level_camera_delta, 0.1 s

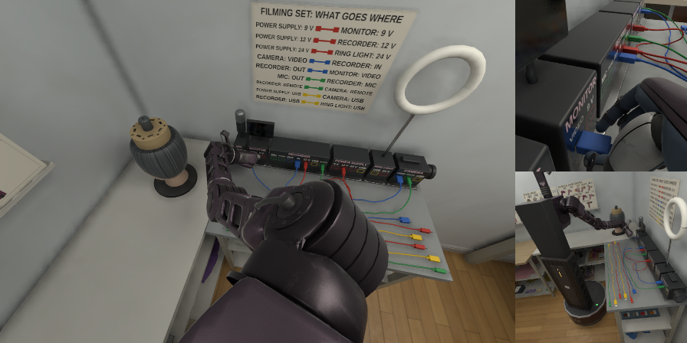R -23 637 572, 15 78 61, 97 -1 -22, 11, tips 10 27 103, 12 62 105, 6 38 52, -8 36 47, -18 35 43. Base. Head -59 52. Camera 696, 0 79 61, 100 0 0

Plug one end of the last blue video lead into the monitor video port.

R498491495500500500498t500501500i500496500m500500501r500500500l500500501
